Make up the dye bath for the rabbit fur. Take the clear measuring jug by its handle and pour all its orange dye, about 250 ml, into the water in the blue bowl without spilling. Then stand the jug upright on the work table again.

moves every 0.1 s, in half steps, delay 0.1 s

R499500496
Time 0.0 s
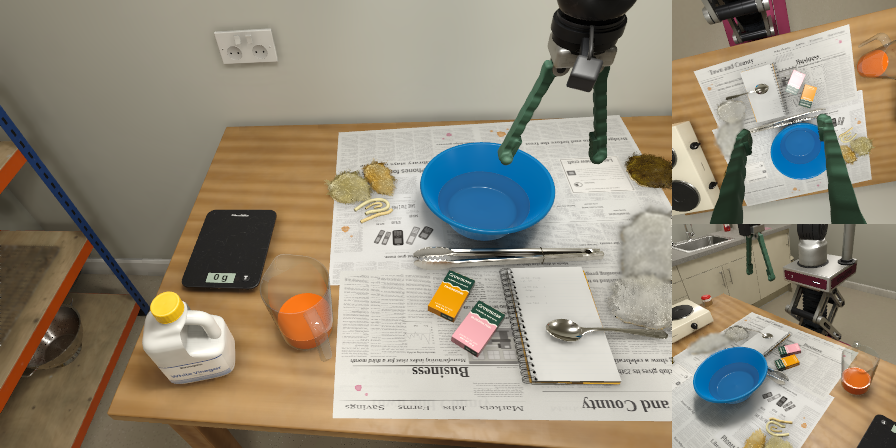C548 R556614371500600500401500512096e565505290

R493502495
R485508494498502501500
R468522490497504503500
R449536485495508504490
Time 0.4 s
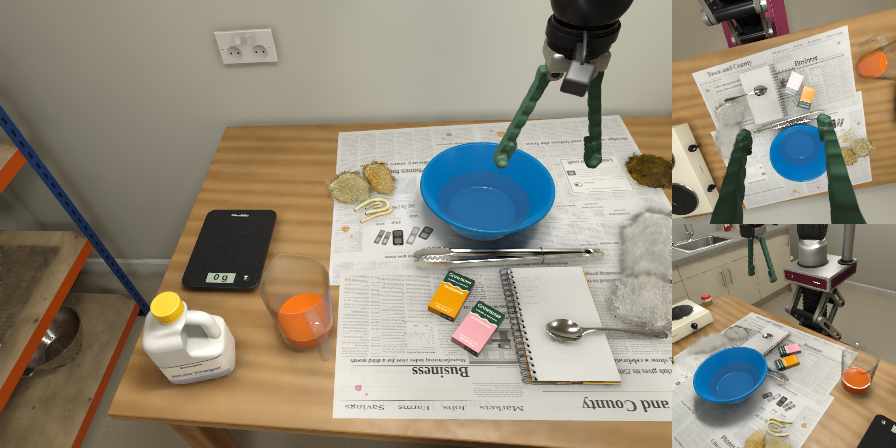C548 R552616370499600498401499514096e564506291

R429550481492512506500
R415558479489516512487
R410564476486520514500
R409566475484524516484
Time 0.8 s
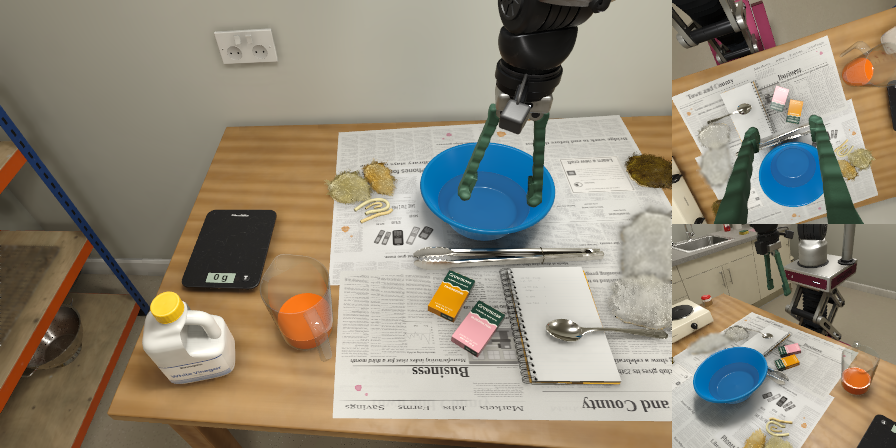C548 R535629366491599490404494526073e559511300

R409566475481528518500
R407566476478532521482
R409566475477534522500
R409568475474538525488
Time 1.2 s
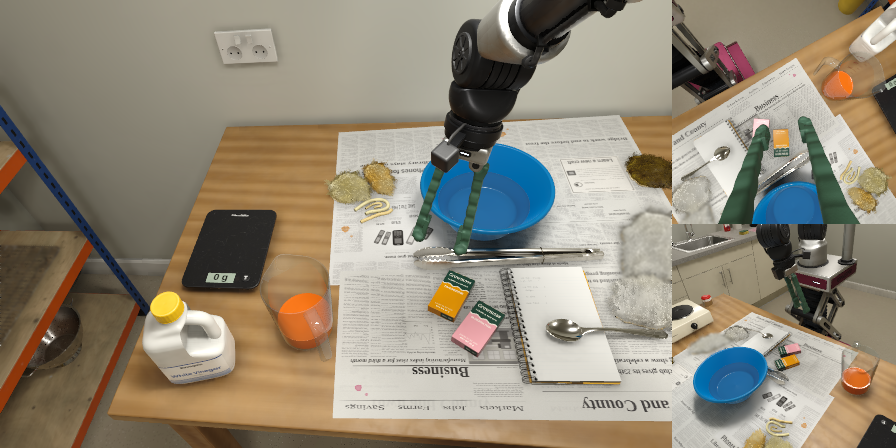C548 R515644360474594478414488550041e555520312

R411566475473540527500
R418564477472542529500
R427560480473540527500
R433556483475540526500
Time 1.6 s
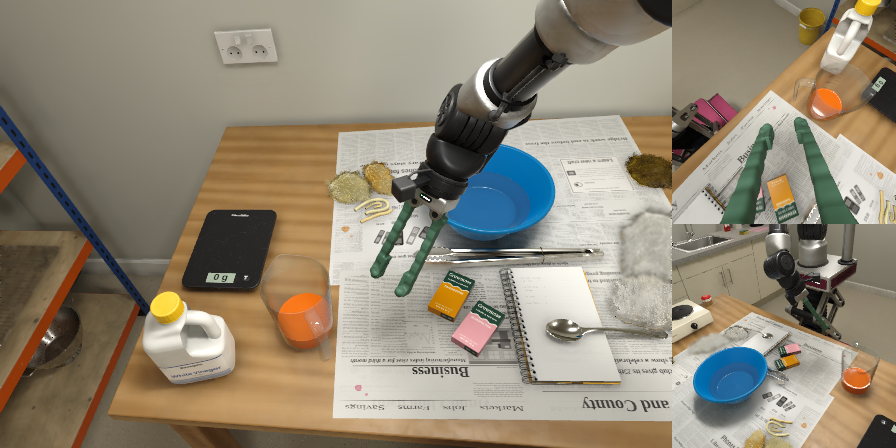C548 R497659355450581470436488576031e557535326

R445548484477536522500
R457540486481530521500
R470528492487520516500
R481518493492512509500
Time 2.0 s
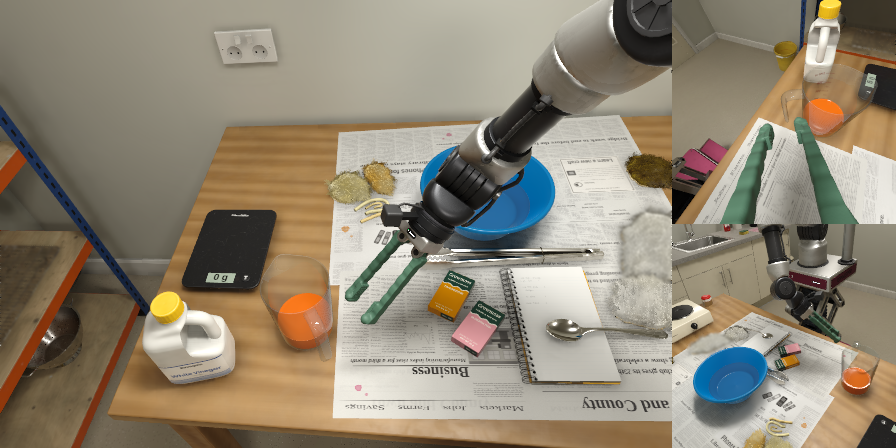C548 R487668353433569471455494589031e564548335

R491508495498508504500
hold
R500498497
hold
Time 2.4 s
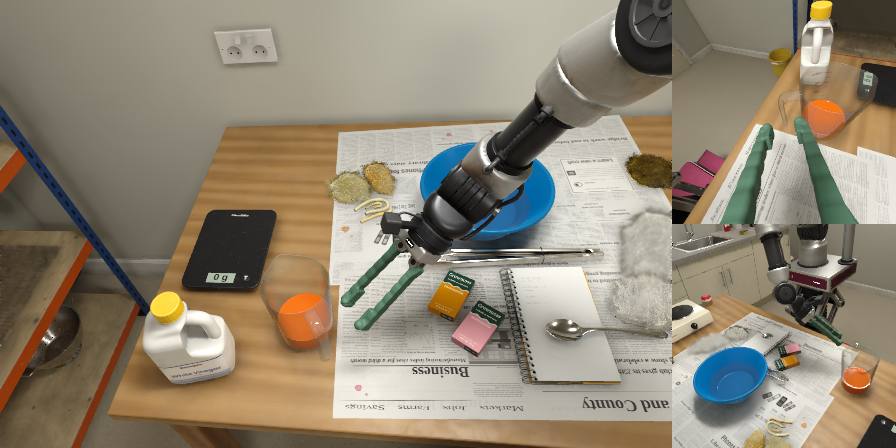C548 R486670352431567472458494590031e565550336

hold
hold
hold
R499496496
R498496494
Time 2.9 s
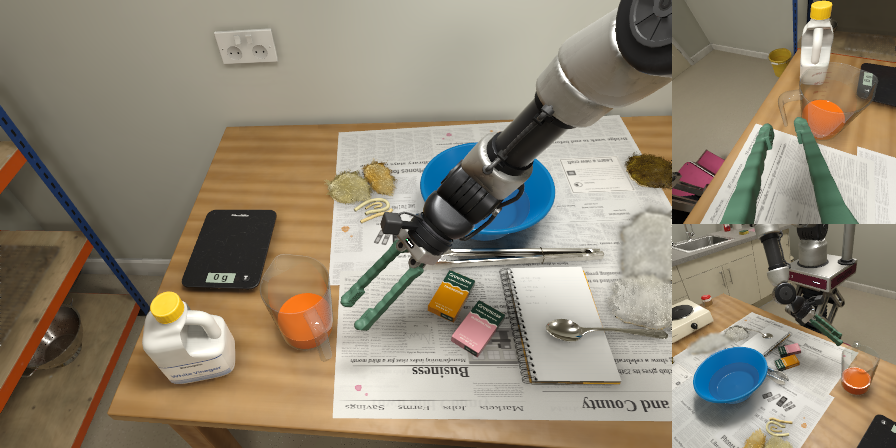C548 R486669352431567472458494590031e565550336

hold
hold
R497500497
R491506492
R481514487
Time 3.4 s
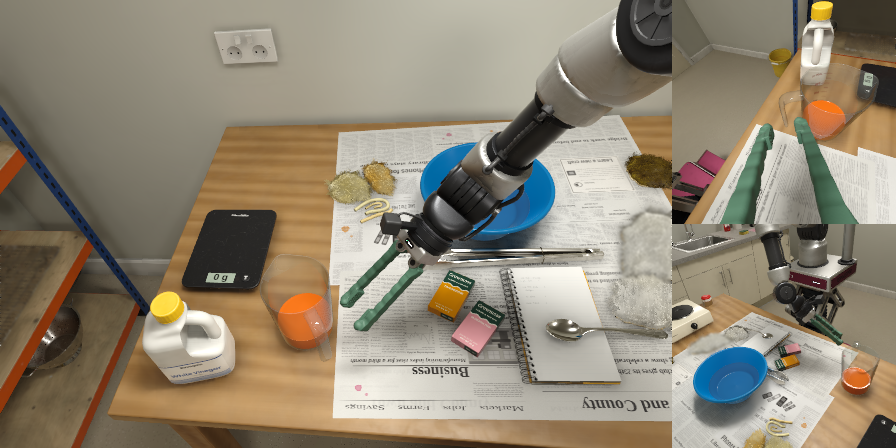C548 R485670352431567472458494590031e565550336

R468526483500504503500
R455536477500506503500
R454540479
R455540480
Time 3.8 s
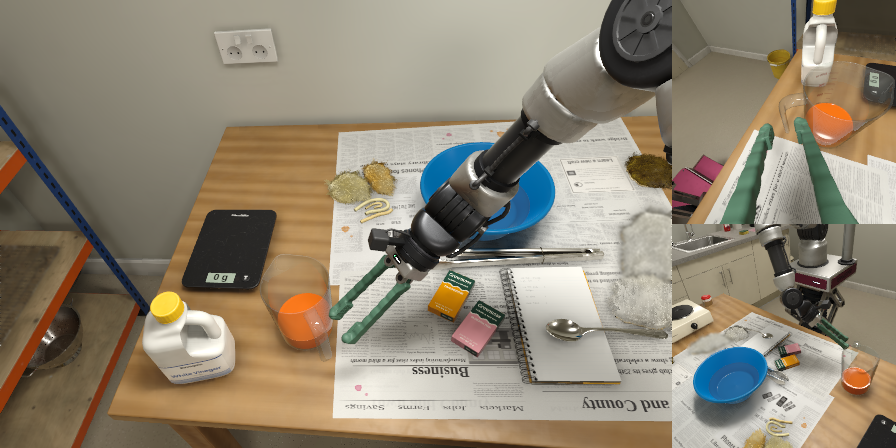C548 R477676348430566473460494591031e562558340

R460536484
R465532483
R471524487
R480516491500502500500
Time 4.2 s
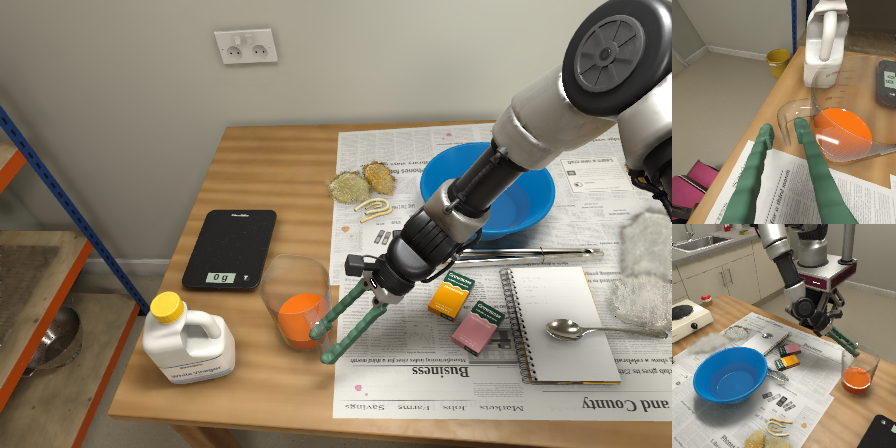C548 R469684345430566474460494591031e558566342

R491508492
hold
R500498497
R499498498501500502469
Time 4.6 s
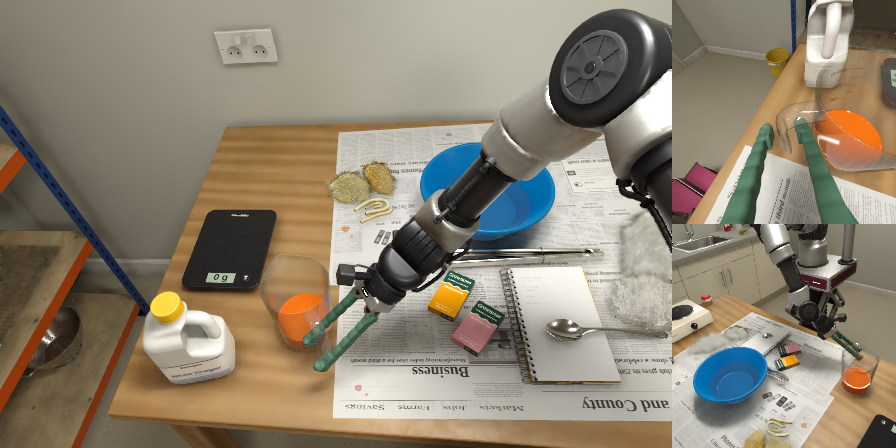C548 R467686344430566474460494592031e557567343

hold
hold
hold
hold
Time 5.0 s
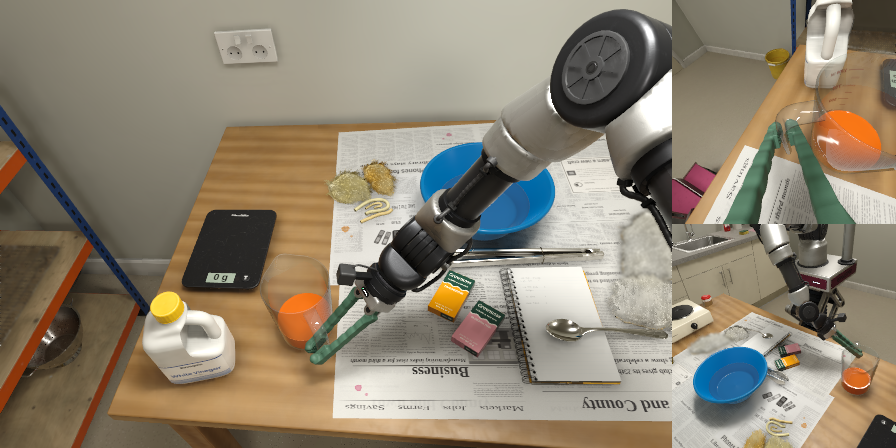C548 R467686344430566474460494592004e557568343

hold
hold
hold
hold
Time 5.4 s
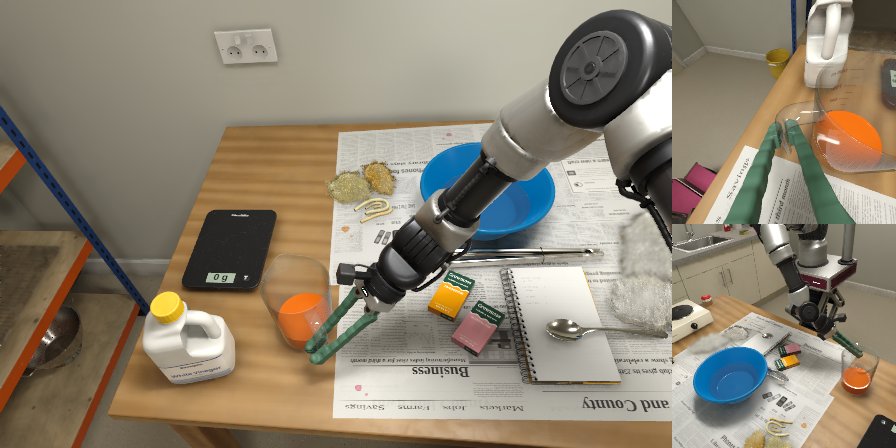C548 R467686344430566474460494591004e557567343

hold
hold
hold
hold
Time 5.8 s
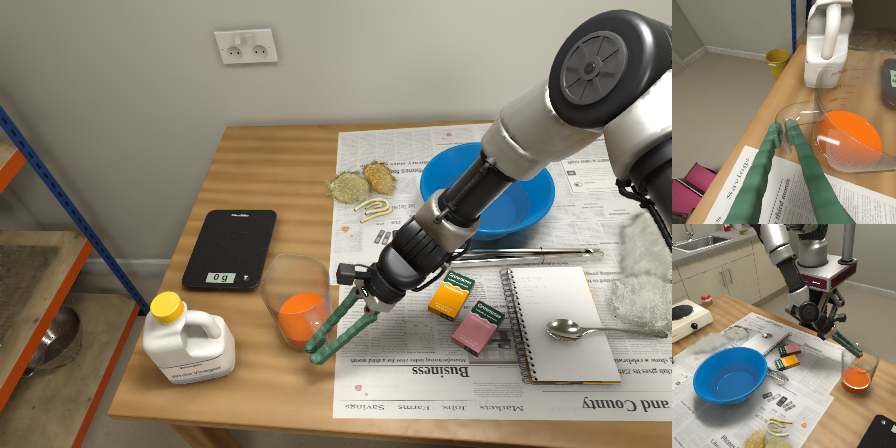C548 R467686344430566474460494591004e557567343

hold
hold
hold
hold
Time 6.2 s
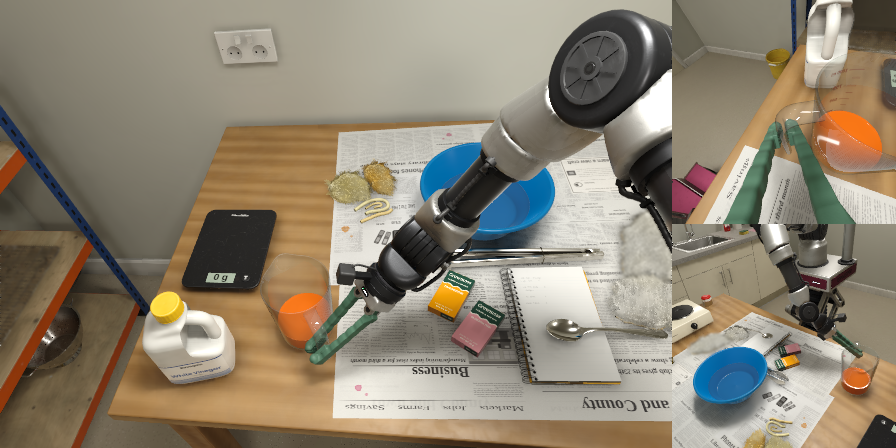C548 R467686344430566474460494591004e557567343

hold
hold
hold
hold
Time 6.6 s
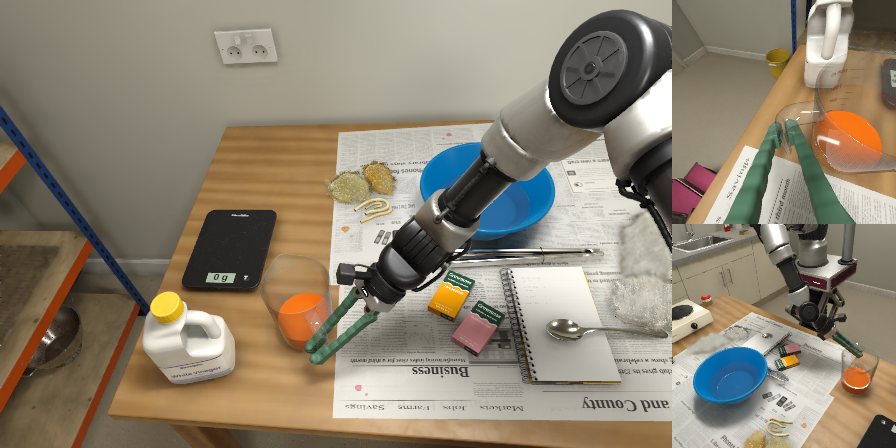C548 R467686344430566473460494591004e557567343

hold
hold
hold
hold
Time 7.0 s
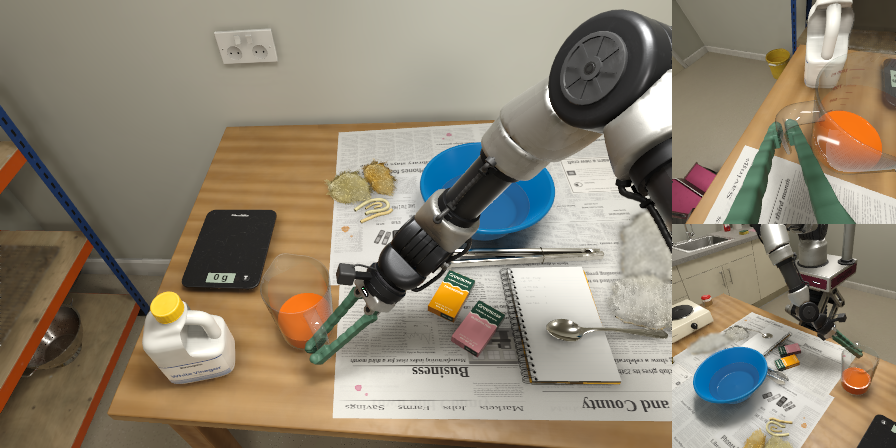C548 R467686344430566473460494591004e557567343

hold
R502490496502502499500
R502476496
R500450497503502500500
